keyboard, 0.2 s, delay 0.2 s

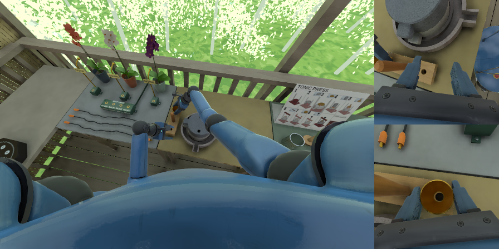R -90 785 531, -58 81 -6, -10 0 99, 57. L -101 708 308, 52 82 25, -12 36 -93, 58. Base. Camera 1615, 0 89 46, 100 0 0

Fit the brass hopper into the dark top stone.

R> d7 r27 s4 e1 x10
